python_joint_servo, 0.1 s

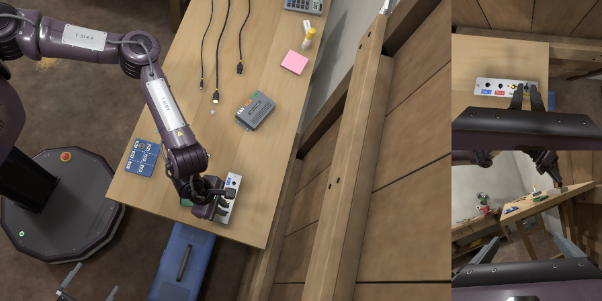R joints 32 66 -79 84 -3 62 -126, 419 -196 -8, 16 98 -10, 95 -18 -25, 110. L joints 80 22 -86 70 -64 -31 -48, 678 102 68, 50 3 -87, 6 -100 0, 13. Torso joints 708. Camera 673 -115 1129, -5 34 -94, 93 36 8
right.servo_j([0.555, 1.153, -1.373, 1.472, -0.059, 1.081, -2.205])
right.gripper.move(0.110)
left.servo_j([1.391, 0.391, -1.503, 1.219, -1.124, -0.542, -0.830])
left.gripper.move(0.013)
torso.move(0.708)

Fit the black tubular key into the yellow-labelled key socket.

left.servo_j([1.424, 0.427, -1.467, 1.310, -1.219, -0.548, -0.760])
left.gripper.move(0.053)
